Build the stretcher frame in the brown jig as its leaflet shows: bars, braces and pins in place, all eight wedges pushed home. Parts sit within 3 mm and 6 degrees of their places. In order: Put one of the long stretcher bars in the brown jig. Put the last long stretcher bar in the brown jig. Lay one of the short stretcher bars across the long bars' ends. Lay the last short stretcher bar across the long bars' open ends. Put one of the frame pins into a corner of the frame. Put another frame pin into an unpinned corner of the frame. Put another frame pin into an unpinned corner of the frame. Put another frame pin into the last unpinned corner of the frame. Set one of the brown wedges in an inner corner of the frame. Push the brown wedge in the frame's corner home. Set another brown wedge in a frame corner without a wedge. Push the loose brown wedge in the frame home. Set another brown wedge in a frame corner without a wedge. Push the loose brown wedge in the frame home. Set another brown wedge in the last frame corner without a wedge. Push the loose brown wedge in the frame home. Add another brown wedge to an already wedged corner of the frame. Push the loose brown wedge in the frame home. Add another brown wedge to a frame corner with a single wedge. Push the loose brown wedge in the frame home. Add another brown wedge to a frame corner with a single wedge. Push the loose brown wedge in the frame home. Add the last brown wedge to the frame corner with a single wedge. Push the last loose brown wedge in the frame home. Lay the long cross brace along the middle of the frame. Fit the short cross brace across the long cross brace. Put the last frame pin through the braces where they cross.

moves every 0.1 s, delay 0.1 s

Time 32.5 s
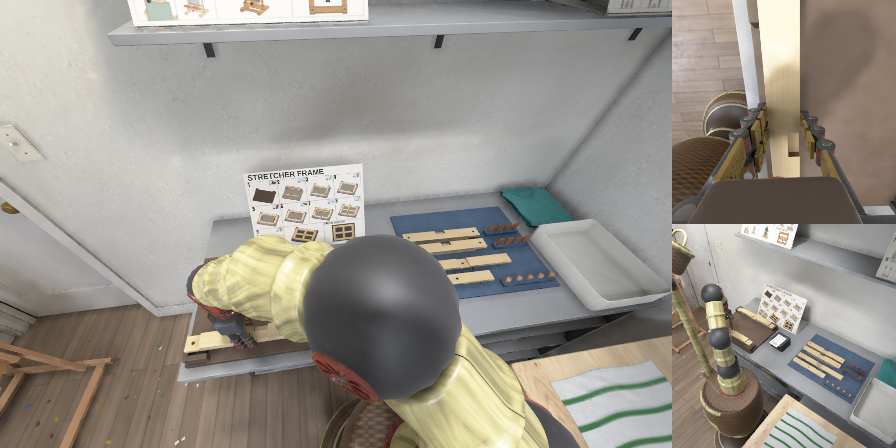C548 R441680311500600500485500599039e510544268

R503504499499500501500
R503503499
R504501499500500500500
R503500499
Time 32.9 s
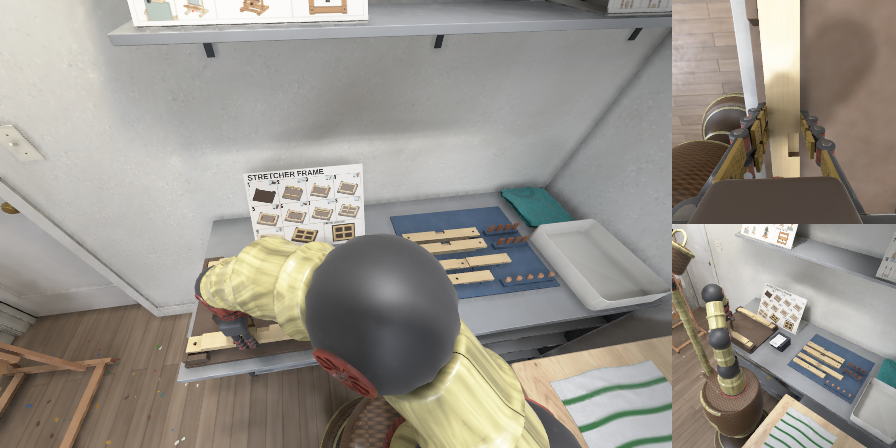C548 R442683311497600499485500599039e510545269

R502501498501500499500
R501503497501500498500
R500504497
R500503498
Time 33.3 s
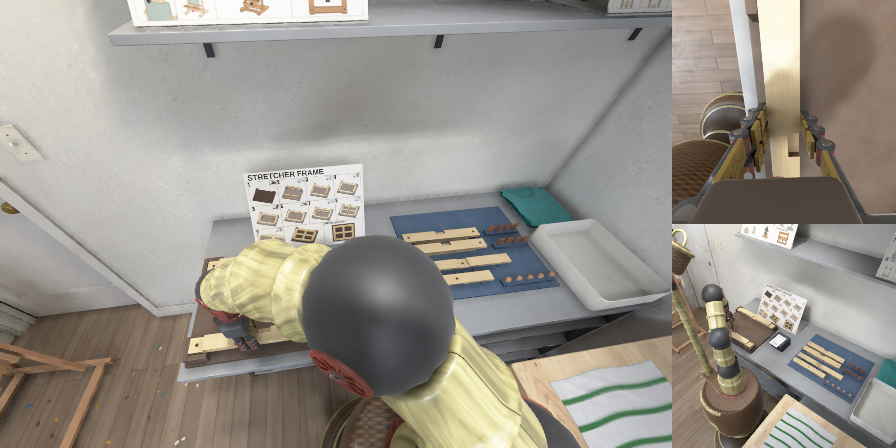C548 R442684310499600500485499599039e509545269

R500503498
R501502498
R501501499
R501501499
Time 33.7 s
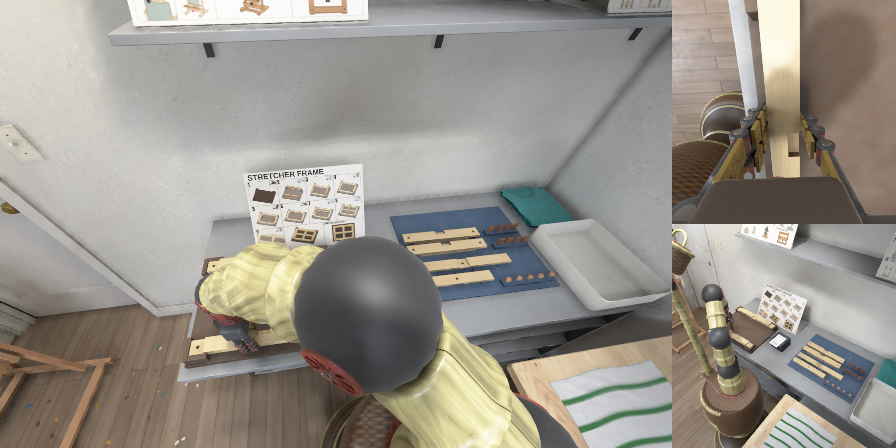C548 R442686310499600500485500599039e508546270

hold
hold
R501498499
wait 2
R501498499500500500500
